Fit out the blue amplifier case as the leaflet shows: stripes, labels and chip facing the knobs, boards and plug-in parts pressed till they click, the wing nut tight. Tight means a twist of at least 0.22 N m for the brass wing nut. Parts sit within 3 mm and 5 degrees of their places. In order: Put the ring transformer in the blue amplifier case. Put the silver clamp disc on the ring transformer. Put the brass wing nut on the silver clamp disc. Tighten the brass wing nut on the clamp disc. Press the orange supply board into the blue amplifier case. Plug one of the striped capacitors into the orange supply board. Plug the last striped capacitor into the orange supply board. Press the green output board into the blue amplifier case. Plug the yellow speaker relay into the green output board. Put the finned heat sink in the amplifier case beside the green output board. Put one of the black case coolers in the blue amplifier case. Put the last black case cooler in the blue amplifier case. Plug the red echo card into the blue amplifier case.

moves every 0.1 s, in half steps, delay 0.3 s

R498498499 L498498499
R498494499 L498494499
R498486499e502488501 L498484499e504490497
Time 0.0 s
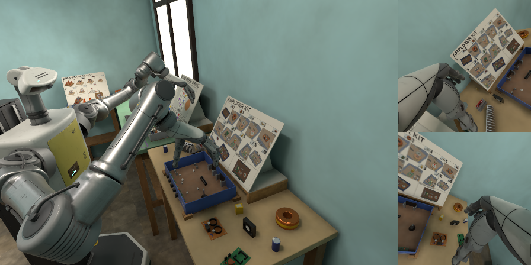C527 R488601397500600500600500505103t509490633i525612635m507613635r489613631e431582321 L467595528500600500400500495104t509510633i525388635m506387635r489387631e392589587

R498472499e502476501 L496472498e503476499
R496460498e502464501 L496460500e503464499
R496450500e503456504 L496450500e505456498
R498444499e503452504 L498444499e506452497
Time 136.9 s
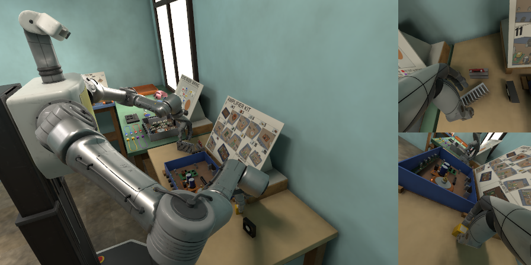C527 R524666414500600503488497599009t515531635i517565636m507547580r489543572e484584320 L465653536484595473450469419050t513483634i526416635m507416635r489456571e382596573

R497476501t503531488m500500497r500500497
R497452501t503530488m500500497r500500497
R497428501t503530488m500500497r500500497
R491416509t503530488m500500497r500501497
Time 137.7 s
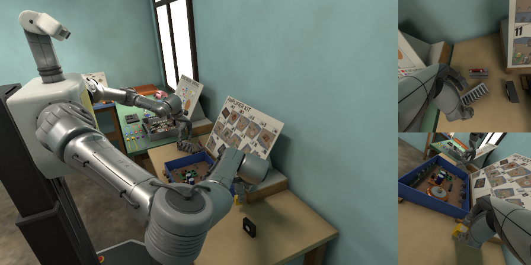C527 R523652415500600503488497599006t516533634i517564635m507547573r489544564e485577317 L465653536484595473450469419050t513483634i526416635m507416635r489456571e382596573

R432496582502488501500t503530488e528526551
R432498582502488501500t503530488r500502499
R432498582502488501500t503530488
R431498581500490500500t503530488
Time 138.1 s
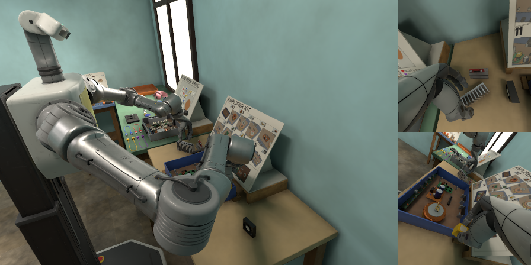C527 R513645428500600502482498598006t516533634i517564635m507548569r489545561e488578323 L465653536484595473450469419050t513483634i526416635m507416635r489456571e382596573

R432498582500490500500t503530488
R432498582502488501500t503530488
R433498580502488501500t503530488
R433498580501490498500t503530488
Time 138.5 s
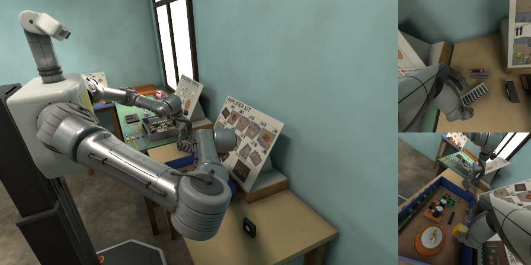C527 R499645445499600502474498597006t516533634i517564635m507548568r489547560e494585335 L465653536484595474450469419050t513483634i526416635m507416635r489456571e382596573

R434502578501490498500t503530488
R441516570502490501500t503530488
R451534555502492501500t503530488
R471552530t503530488
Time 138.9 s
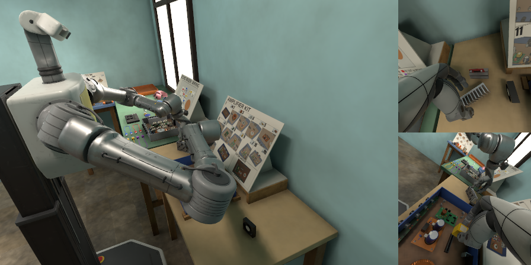C527 R486645463499600502466498594006t516533634i517564635m507548568r489547560e498592351 L465653536484595474450469419050t513483634i526416635m507416635r489456571e382596573

R489560508t503530488
R499542497t503530488
Rt503530488
Rt503530488
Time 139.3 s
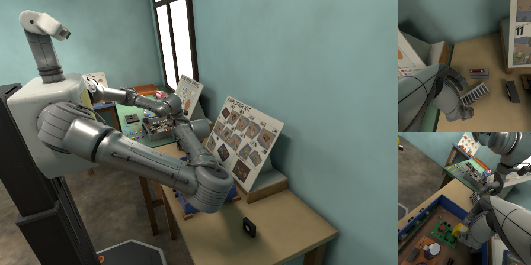C527 R476652475498600502461498592006t516533634i517564635m507548568r489547560e497600365 L465653536484595473450469419050t513483634i526416635m507416635r489456571e382596573

Rt503530488
Rt503530488
Rt503530488
R500498496t503530488
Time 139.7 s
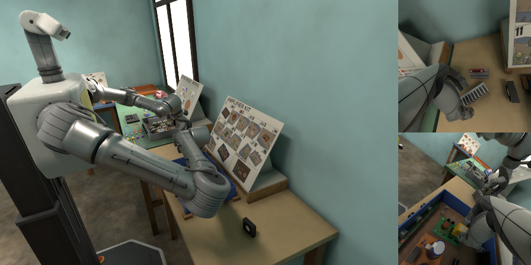C527 R476657475498600503461497592006t516533634i517564635m507548568r489547560e495604364 L465653536484595473450469419050t513483634i526416635m507416635r489456571e382596573

Rt502530488
Rt502530488
Rt502530488
Rt502530488
Rt502530488
R498500499498502499500t502530488
R499502502495508497500t502530488
R499510502495510497500t502530488
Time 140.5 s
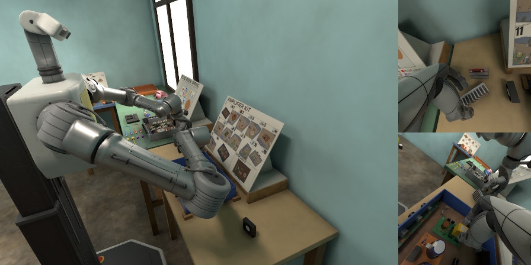C527 R476657475498600503461497592006t516533634i517564635m507548568r489547560e495604364 L465653536484595473450469419050t513483634i526416635m507416635r489456571e382596573

R500518500t502530488
R498520499t502530488
R498514499501500498500t502530488
R499512497t502530488
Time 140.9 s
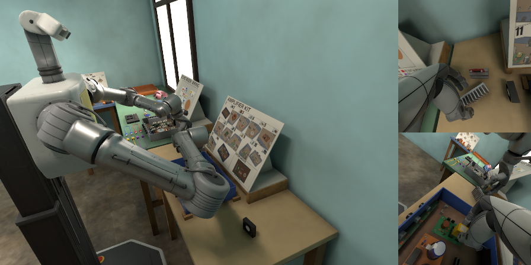C527 R476659475500600500466500594006t516533634i517564635m507548568r489547560e495605365 L465653536484595473450469419050t513483634i526416635m507416635r489456571e382596573

R499512497t502530488
R499512497t502530488
Rt502530488i505472487
Rt502531488
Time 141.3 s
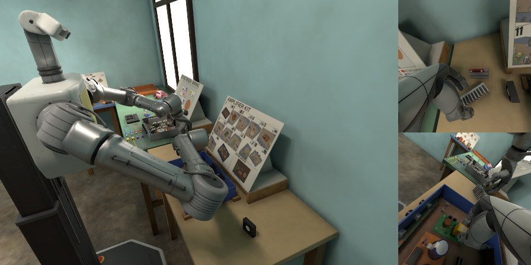C527 R476662475500600500466500594006t516533634i517563635m507548568r489547560e494607365 L465653536484595473450469419050t513483634i526416635m507416635r489456571e382596573

Rt502531488
Rt502530488
R498508499t501516496i502485495 L498510499t501496500i500503500m500503500
R498502499t500499500i499500500 L500530500502500501500t501495500i500505500m500504500
R498500499 L500538500t501495500i500505500m500504500
Ri500501500 L501530498t501496500i500505500m500504500
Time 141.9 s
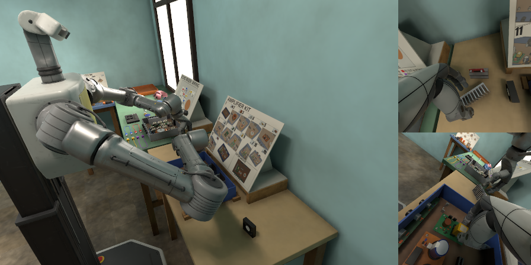C527 R476662475501600500466500594006t516533634i518563635m507548568r489547560e493607365 L465653536484595473450469419050t513483634i526416635m507416635r489456571e382596572

R499500497t500500499 L499516497t501497500i500505500m500504500
Ri500501500 Lt500497500i500505500m500504500
Rt500496500i500505500m500500501 Lt500497500i500505500m500504500
Rt499493500i499511499m500501504r500498505 L498498499t500497500i500505500m500504500
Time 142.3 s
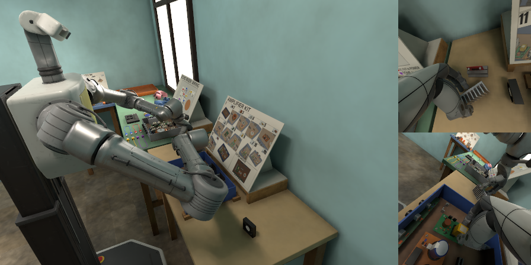C527 R476662476500600500466500594010t515530634i518565635m507548568r489547560e494607366 L465660536483595474450469419040t514477634i526422635m507421635r489456571e382600571

R498494499t499490500i499514500m500499504r500497507 Lt501497500i500505500m500504500
R498484499t499490500i499513500m500500506r500497507 Lt501497500i500501500m500504500
R501464494t498490500i499511500m500500506r500499506 Lt501497501m500504501
R505438487t498490500i499511500m500500506 Lt500501500m500504500
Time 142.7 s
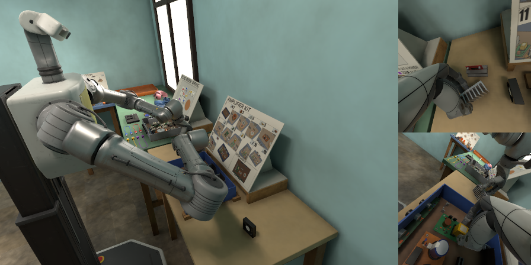C527 R476662475501600500466500594016t515527634i518570635m507549569r489546561e494607365 L465661536484595474450469419031t515474634i526428636m507426635r489456571e381600571

R519436465500498500500t498490500i499511500m500499505r500500503 Lt500499500i500501500m499500500
R539460435501494498500t499492500i500509500 Lt501488497i499507499m500505498r500500499
R551484411502492496500 Lt502476493i498512497m500510496r500500497
R555494403502492496500 Lt503469489i498516495m500514494
